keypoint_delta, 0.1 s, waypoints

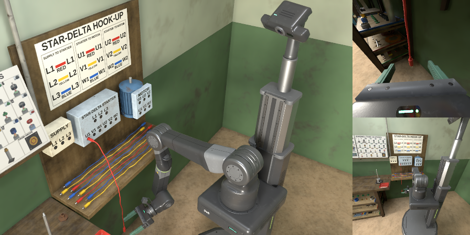R -234 1437 1107, -81 42 -40, -45 0 90, 90. Base. Camera 1903, 0 57 82, 100 0 0

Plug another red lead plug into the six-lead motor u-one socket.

R482501490482501537518501465 B500500500
